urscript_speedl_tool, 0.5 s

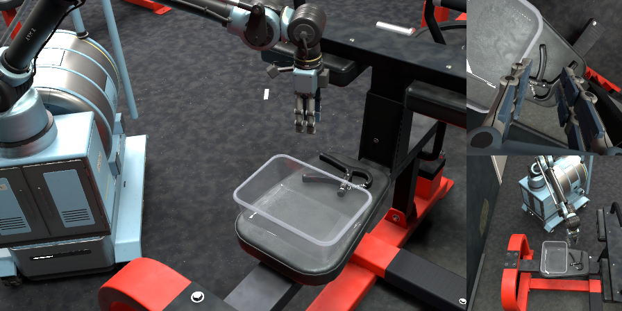R 114 814 1114, 1 100 -1, 34 0 94, 42. Camera 1016, -6 63 77, 100 9 0

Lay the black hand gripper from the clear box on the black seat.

halt
